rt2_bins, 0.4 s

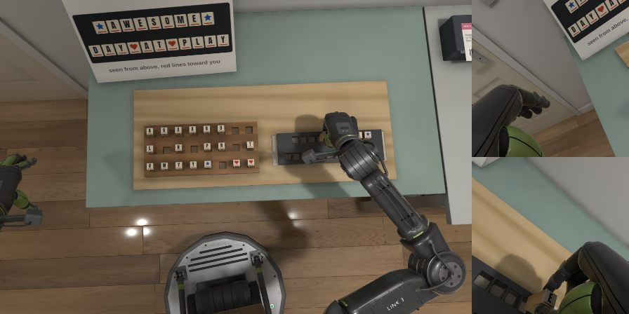R 488 -403 89, 0 0 -100, 99 -17 0, 6, tips 15 31 124, 16 59 125, 7 45 63, -10 43 56, -22 42 51. L 481 312 244, 0 0 -100, -100 0 0, 96, tips 15 12 123, 21 -106 124, 4 -106 125, -13 -107 122, -28 -104 102. Base. Camera 329 -125 1060, 15 -3 -99, -20 -98 -1

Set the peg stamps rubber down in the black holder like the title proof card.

0 128 129 127 128 128 128 255 128 128 128 128 128 128 128 128 128 128 128 128 128 128 128 128 128 128 128 128 128 0 128 128 128 128 128 128 128 128 128 128 128 128 128 128 128 128 128 128
